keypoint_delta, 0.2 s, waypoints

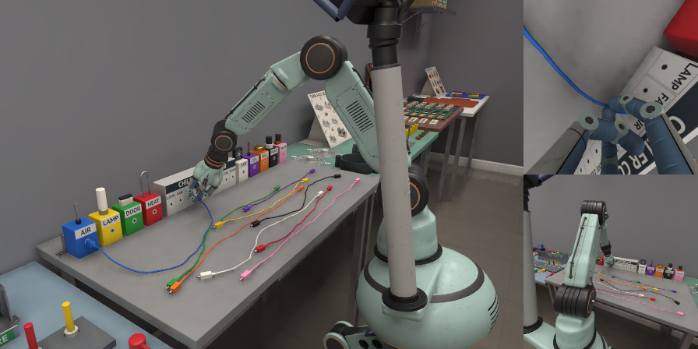R -201 494 1133, -39 88 26, -73 -47 50, 13, tips 0 28 102, 9 1 144, -7 1 143. Base. Camera 1354, 0 34 94, 100 -1 0

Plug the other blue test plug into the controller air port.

R493499507497498503503502498t500500500i485500493m510505496 B500500500
